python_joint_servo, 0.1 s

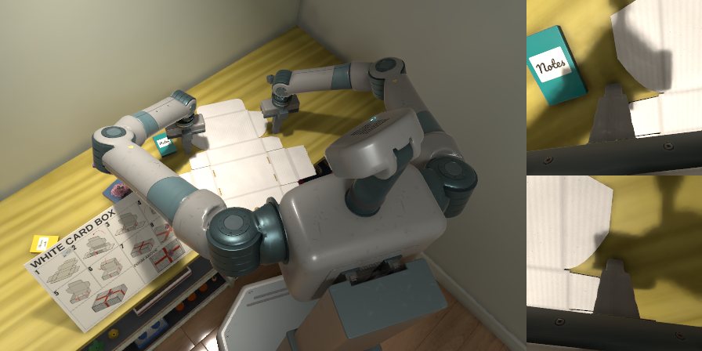R joints 76 17 -111 71 84 -62 59, 658 -98 12, 0 0 -100, 0 -100 0, 0. L joints 72 33 -103 77 79 -65 49, 652 240 12, 0 0 -100, 0 -100 0, 0. Torso joints 849. Base. Camera -229 350 1367, 45 -22 -86, -30 -95 8
right.servo_j([1.325, 0.293, -1.936, 1.247, 1.468, -1.086, 1.027])
right.gripper.move(0.000)
left.servo_j([1.259, 0.572, -1.804, 1.351, 1.381, -1.128, 0.853])
left.gripper.move(0.000)
torso.move(0.849)
base.move(0.000, 0.000, 0.000)

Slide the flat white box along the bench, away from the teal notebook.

right.servo_j([1.317, 0.274, -1.935, 1.234, 1.469, -1.087, 1.033])
left.servo_j([1.257, 0.557, -1.804, 1.352, 1.378, -1.131, 0.870])
torso.move(0.848)
